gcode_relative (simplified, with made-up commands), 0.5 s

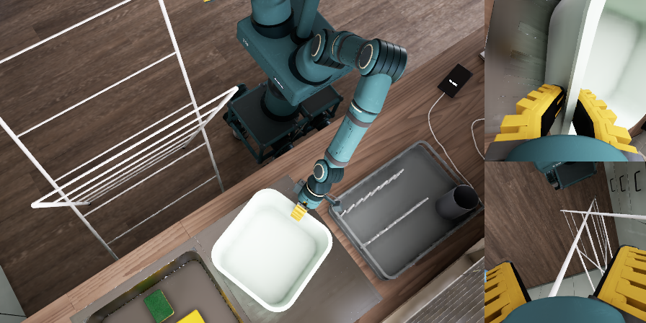R 344 -152 1306, 0 0 -100, 22 97 0, 87. L 441 538 1012, 49 15 -86, 82 26 51, 4. Camera 848 703 2365, -25 -28 -93, -82 57 5

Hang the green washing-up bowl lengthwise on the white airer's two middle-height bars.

T2 G91 G1 X1.4 Y-2.2 Z34.8 A0.0 B0.0 C0.0 S0.2
